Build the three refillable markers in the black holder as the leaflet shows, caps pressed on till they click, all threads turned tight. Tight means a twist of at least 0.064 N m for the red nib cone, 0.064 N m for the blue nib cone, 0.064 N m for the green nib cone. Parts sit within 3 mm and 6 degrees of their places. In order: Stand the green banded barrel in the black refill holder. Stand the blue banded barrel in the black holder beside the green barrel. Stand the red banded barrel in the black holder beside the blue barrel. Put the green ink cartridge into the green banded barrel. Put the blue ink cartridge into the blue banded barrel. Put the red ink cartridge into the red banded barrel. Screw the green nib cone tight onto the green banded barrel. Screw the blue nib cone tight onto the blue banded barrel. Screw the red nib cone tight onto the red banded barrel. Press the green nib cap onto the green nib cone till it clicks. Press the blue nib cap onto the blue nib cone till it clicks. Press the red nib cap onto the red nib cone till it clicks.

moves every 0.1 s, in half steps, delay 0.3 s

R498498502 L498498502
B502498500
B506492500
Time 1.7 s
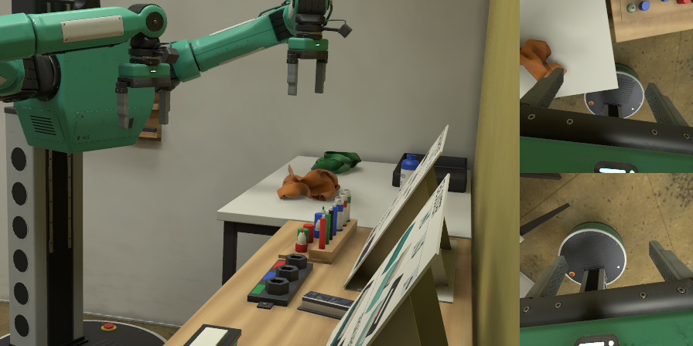C511 R440553648500600500442500419110e363512597 L528537705500600500442500419110e518493797

B511483500
B516475500
B521468500
B526462500
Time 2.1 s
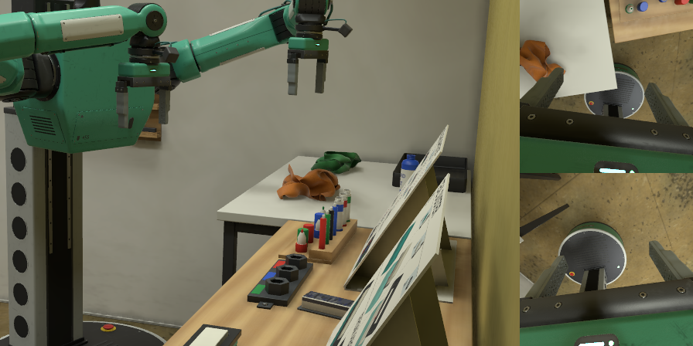C511 R440552646500600500442500419110e363512595 L528537703500600500442500419110e518493795

B530456500
B534451500
B536448500
B537446500
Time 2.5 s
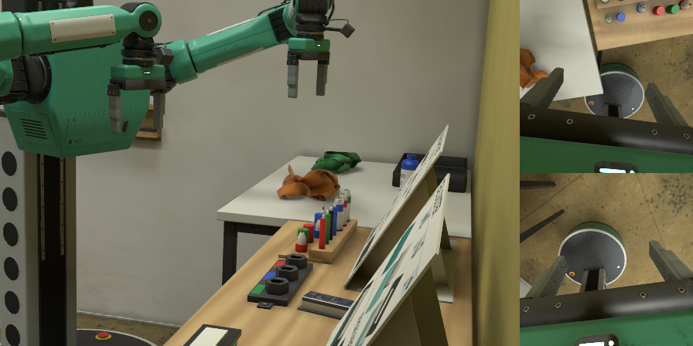C511 R439553627500600500441500419110e362512579 L528537684500600500442500419110e517493779

B537445500
B538445500
B537446500
B534449500
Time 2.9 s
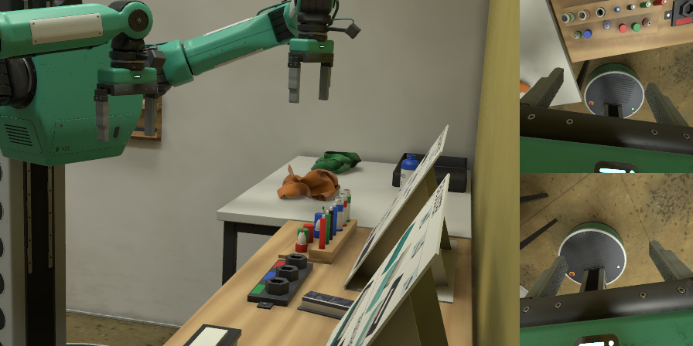C511 R439553599500600500442500419110e362512552 L527537656500600500442500419110e517493751

B532453500
B528459499
B524464499
B520471500
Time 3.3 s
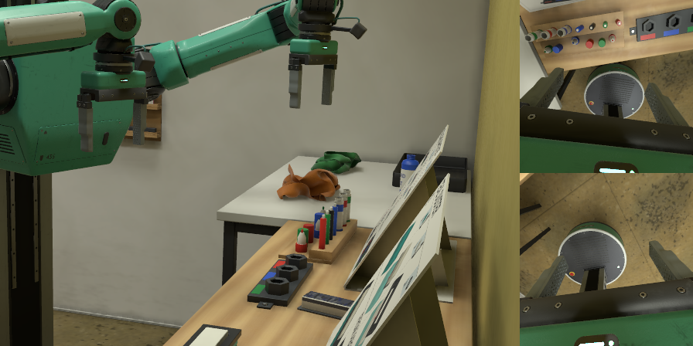C511 R438553570500600500442500419110e361512523 L526537627500600500442500419110e516493723

B515478500
B509486500
hold
hold
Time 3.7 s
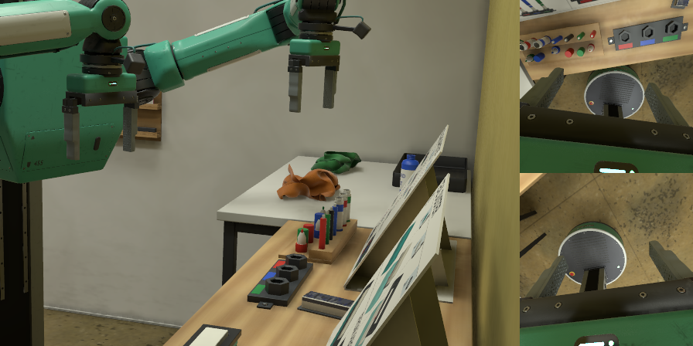C511 R437553553500600500441500419110e361512504 L526537609500600500442501419110e516493703

hold
hold
hold
hold
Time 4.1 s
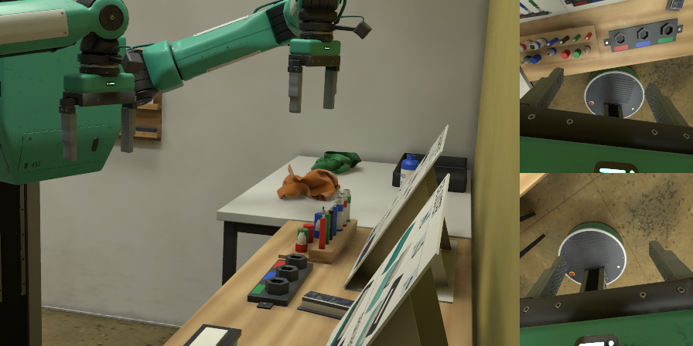C511 R437553551500600500442500419110e360511500 L526537607500600500442500419110e516493699

hold
hold
hold
hold
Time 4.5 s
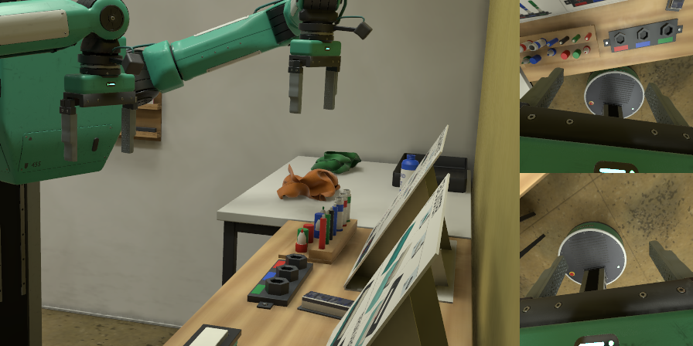C511 R437553550500600500441500419110e360512500 L526537607500600500442500419110e516493699

L502502512500502500460
L508506524500504500460
L516514546500506500460
L524520564500510500460
